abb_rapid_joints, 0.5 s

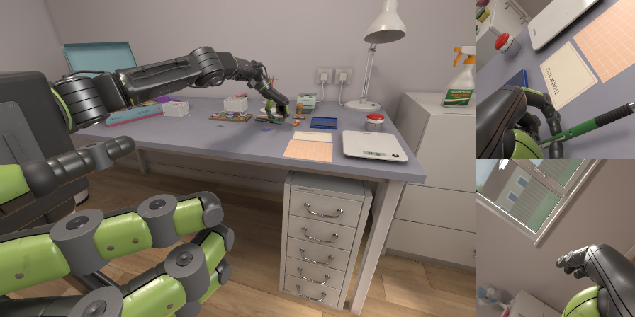R joints 35 19 -28 141 7 -70 120, 459 -35 1009, 49 87 6, 87 -49 2, 96, tips 15 -12 123, 21 106 124, 4 106 125, -13 107 122, -28 104 102. L joints 106 52 110 37 95 74 91, 369 771 781, 0 4 -100, -100 -8 0, 0, tips 18 -36 105, 23 -55 107, 6 -45 63, -10 -43 56, -22 -42 51. Torso joints 218. Camera 553 -120 1075, -34 82 -45, 93 36 -5
T_ROB_R: MoveAbsJ [34.8,18.9,-27.5,141.2,6.7,-69.9,119.8], vmax, fine, tool0;
T_ROB_R: g_MoveTo 96.0;
T_ROB_R: Set_thumb [14.9,-12.0,123.1];
T_ROB_R: Set_index [21.1,105.6,124.2];
T_ROB_R: Set_middle [3.9,106.3,125.3];
T_ROB_R: Set_ring [-12.6,106.7,121.6];
T_ROB_R: Set_little [-28.2,104.3,102.2];
T_ROB_L: MoveAbsJ [106.4,51.9,109.6,36.7,95.2,73.5,90.9], vmax, fine, tool0;
T_ROB_L: g_MoveTo 0.0;
T_ROB_L: Set_thumb [17.9,-36.5,105.5];
T_ROB_L: Set_index [23.2,-54.8,107.4];
T_ROB_L: Set_middle [6.3,-45.2,62.9];
T_ROB_L: Set_ring [-10.0,-43.2,55.5];
T_ROB_L: Set_little [-22.0,-42.2,50.8];
Set_torso [217.9];

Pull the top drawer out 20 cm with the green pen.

T_ROB_R: MoveAbsJ [34.8,18.9,-27.6,141.2,6.7,-70.0,119.7], vmax, fine, tool0;
T_ROB_L: MoveAbsJ [116.0,25.6,104.5,68.5,102.2,60.6,70.2], vmax, fine, tool0;
T_ROB_L: g_MoveTo 0.5;
T_ROB_L: Set_thumb [22.8,-52.4,96.4];
T_ROB_L: Set_index [22.9,-39.0,95.1];
T_ROB_L: Set_middle [6.3,-45.3,62.9];
T_ROB_L: Set_ring [-10.1,-43.5,55.3];
T_ROB_L: Set_little [-21.6,-42.3,50.9];
